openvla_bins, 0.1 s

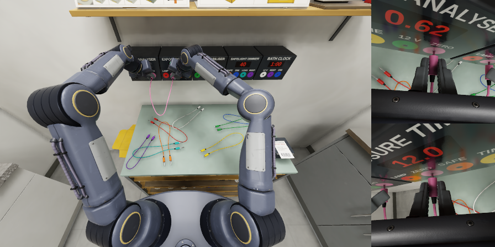R -67 -267 701, -41 3 91, 87 31 39, 12. L -194 -266 701, 29 -1 96, 93 -25 -28, 12. Base. Head 0 50. Camera 740, 0 -64 -77

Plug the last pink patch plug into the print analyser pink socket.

128 125 130 128 128 128 0 128 125 131 129 127 127 0 128 128 128 128 128
